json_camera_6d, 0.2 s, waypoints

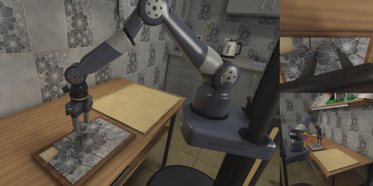R -244 133 653, -8 91 41, 28 -38 88, 55. Base. Camera 479, 8 -91 -41
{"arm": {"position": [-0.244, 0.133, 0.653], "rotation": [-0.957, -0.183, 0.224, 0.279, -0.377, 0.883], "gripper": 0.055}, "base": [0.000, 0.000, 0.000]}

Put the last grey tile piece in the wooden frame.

{"arm": {"position": [-0.276, 0.149, 0.615], "rotation": [-0.926, -0.222, 0.307, 0.370, -0.361, 0.856], "gripper": 0.049}, "base": [0.000, 0.000, 0.000]}
